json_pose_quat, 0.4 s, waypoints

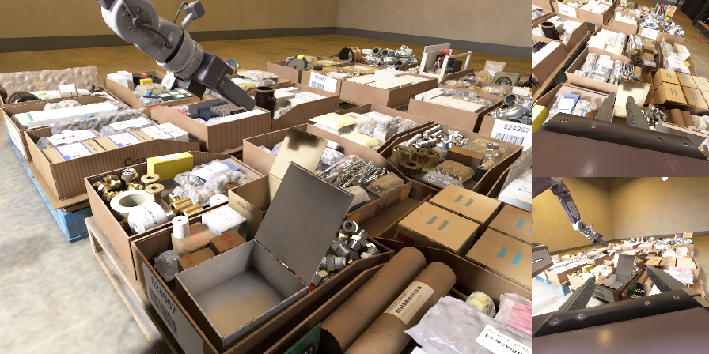R 378 -57 477, 20 98 -7, 98 -19 11, 110. L 379 620 481, 57 56 -60, 70 -71 0, 26. Camera 454 -55 671, -3 88 -47, 100 5 4
{"right": {"position": [0.378, -0.057, 0.477], "rotation": [0.403, -0.540, -0.493, -0.550], "gripper": 0.110}, "left": {"position": [0.379, 0.620, 0.481], "rotation": [0.170, -0.828, -0.340, -0.412], "gripper": 0.026}}

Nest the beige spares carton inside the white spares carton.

{"right": {"position": [0.378, -0.057, 0.438], "rotation": [0.402, -0.540, -0.493, -0.550]}, "left": {"position": [0.379, 0.620, 0.442]}}
